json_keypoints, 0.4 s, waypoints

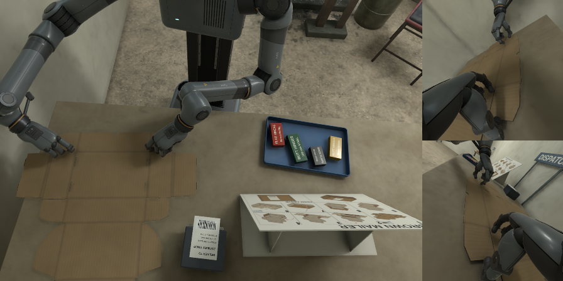R 589 -378 10, 4 12 -99, 30 95 12, 35, tips 17 11 112, 27 81 113, 6 44 75, -13 41 66. L 504 -37 9, 9 -8 -99, -71 69 -13, 35, tips 16 -10 112, 27 -81 113, 6 -44 75, -13 -40 67. Base. Camera 870 168 921, -43 -5 -90, -21 98 5
{"right": {"points": [585.1, -392.6, 128.7, 580.9, -404.5, 6.2, 597.6, -352.3, 13.0], "thumb": [16.6, 10.5, 111.8], "index": [27.0, 80.9, 112.9], "middle": [5.6, 43.6, 75.1], "ring": [-13.1, 40.6, 66.5]}, "left": {"points": [492.4, -27.0, 128.3, 484.0, -17.9, 5.8, 523.5, -56.2, 12.7], "thumb": [16.1, -10.2, 112.2], "index": [27.0, -80.6, 113.1], "middle": [5.6, -43.6, 74.6], "ring": [-13.1, -40.2, 66.9]}, "base": [0.0, 0.0, 0.000]}

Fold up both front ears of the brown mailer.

{"right": {"points": [543.6, -358.4, 129.2, 541.0, -362.2, 7.6, 556.0, -325.1, 12.9], "thumb": [20.2, 14.3, 110.7], "index": [27.6, 80.9, 112.9], "middle": [5.6, 43.9, 74.5], "ring": [-13.2, 40.5, 66.6]}, "left": {"points": [475.6, 8.7, 128.1, 469.4, 16.0, 5.8, 503.4, -21.3, 12.5], "thumb": [19.2, -15.0, 110.8], "index": [27.4, -80.7, 113.1], "middle": [5.6, -43.6, 74.7], "ring": [-13.2, -40.6, 67.1]}}
